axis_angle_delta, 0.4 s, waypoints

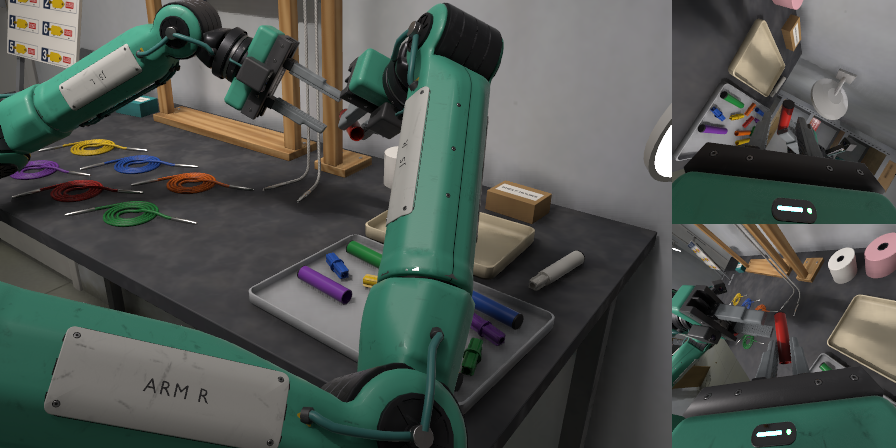R 680 -221 181, 27 77 -58, 63 -60 -49, 18. L 689 -162 187, 35 -82 -46, 36 -33 87, 36. Camera 52 -691 435, 70 56 -45, 62 -78 -1

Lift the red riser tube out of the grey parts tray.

right position: 0.0 0.0 0.0; gripper: 0.0
left position: 1.2 -3.0 -1.3; rotation: -0.24 0.02 0.97 1.3
